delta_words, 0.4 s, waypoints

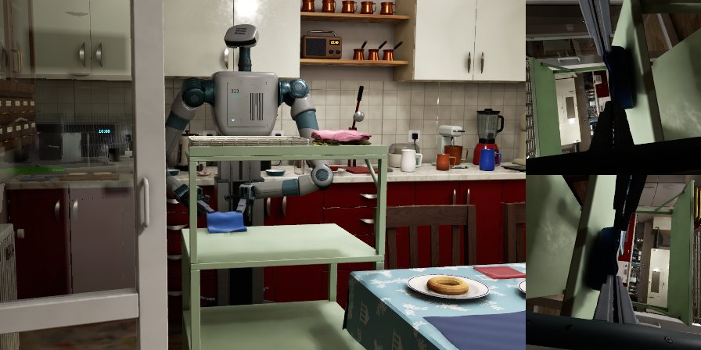R -209 440 2361, 54 18 -83, 4 -98 -18, 3. L -94 440 2386, -12 19 -98, -4 98 19, 3. Base. Camera 1301, 0 12 99, 100 -1 0

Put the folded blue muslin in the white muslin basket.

R right 29 up 132 near 94 tipaway 14 cw 1 tipleft 3 close 2 L right 29 up 132 near 96 tipaway 14 tipleft 3 close 3 B500500500
